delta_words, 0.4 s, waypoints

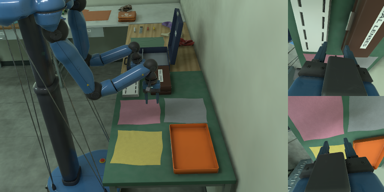R 2 928 1321, 0 100 0, 100 0 -1, 50. L -62 969 1655, 16 99 0, 99 -16 -1, 56. Base. Camera 1070, -3 56 83, 100 5 0

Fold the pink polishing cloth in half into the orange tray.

R right 0 L left 9 up 9 near 13 tipleft 9 B500500500
